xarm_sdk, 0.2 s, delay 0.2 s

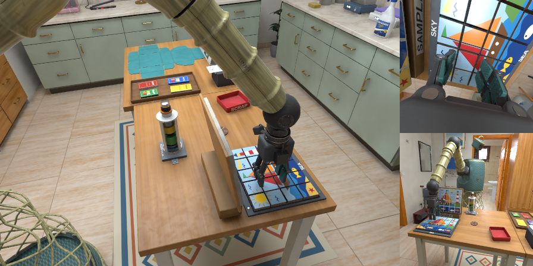R 727 -658 59, 0 0 -100, 83 -56 0, 55. Base. Camera 238 -891 653, 53 57 -63, 70 -71 -6
arm.set_servo_cartesian([727.3, -657.8, 59.3, 179.9, -0.4, 55.7])
arm.set_gripper_position(419)
base.move(0.0, 0.0, 0.0)

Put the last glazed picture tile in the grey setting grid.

arm.set_servo_cartesian([705.7, -650.3, 161.1, 180.0, -0.2, 42.6])
base.move(0.1, 0.0, 0.0)
